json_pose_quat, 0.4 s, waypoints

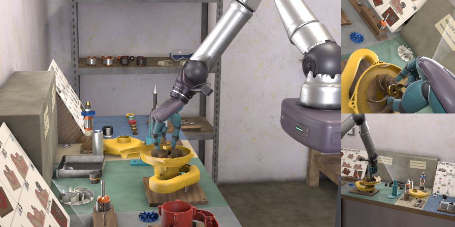R 440 -226 134, 1 0 -100, 92 39 1, 23, tips 16 20 124, 15 73 126, 7 44 74, -10 41 66, -21 39 59. Base. Camera 684 1329 604, -16 -96 -23, -99 16 1
{"arm": {"position": [0.440, -0.226, 0.134], "rotation": [0.002, 0.552, 0.834, 0.002], "gripper": 0.023, "thumb": [0.016, 0.020, 0.124], "index": [0.015, 0.073, 0.126], "middle": [0.007, 0.044, 0.074], "ring": [-0.010, 0.041, 0.066], "little": [-0.021, 0.039, 0.059]}, "base": [0.000, 0.000, 0.000]}

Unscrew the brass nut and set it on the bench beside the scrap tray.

{"arm": {"position": [0.435, -0.227, 0.134], "rotation": [0.000, 0.883, 0.470, 0.000], "thumb": [0.015, 0.020, 0.124], "middle": [0.006, 0.044, 0.074], "ring": [-0.010, 0.041, 0.065]}}
